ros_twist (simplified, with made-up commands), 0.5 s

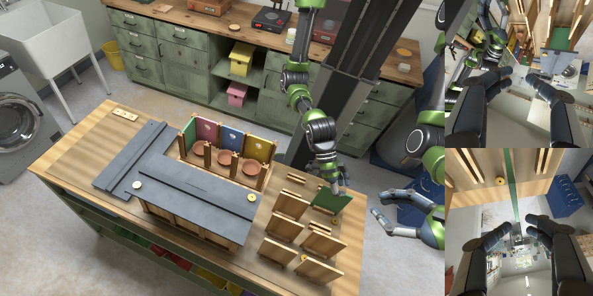R 458 184 198, -20 61 -76, -97 -20 10, 22, tips 0 -20 145, 12 19 146, -12 19 146. L 635 236 423, -30 -76 -58, 95 -18 -25, 21, tips 0 20 146, 12 -18 146, -12 -19 146. Base. Camera 1060 54 936, -53 -33 -78, -56 82 4

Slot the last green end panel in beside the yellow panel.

right_twist: {linear: {x: -0.001, y: 0.015, z: -0.002}, angular: {x: 0.01, y: -0.01, z: 0.03}}
right_gripper: {position: 0.022}
right_thumb: {thumb_x: 0.000, thumb_y: 0.000, thumb_z: 0.000}
right_index: {index_x: 0.000, index_y: 0.000, index_z: 0.000}
right_middle: {middle_x: 0.000, middle_y: 0.000, middle_z: 0.000}
left_twist: {linear: {x: 0.000, y: -0.001, z: 0.000}, angular: {x: 0.00, y: 0.00, z: 0.00}}
left_gripper: {position: 0.021}
left_thumb: {thumb_x: 0.000, thumb_y: 0.000, thumb_z: 0.000}
left_index: {index_x: 0.000, index_y: 0.000, index_z: 0.000}
left_middle: {middle_x: 0.000, middle_y: 0.000, middle_z: 0.000}
cmd_vel: {linear: {x: 0.000, y: 0.000}, angular: {z: 0.000}}
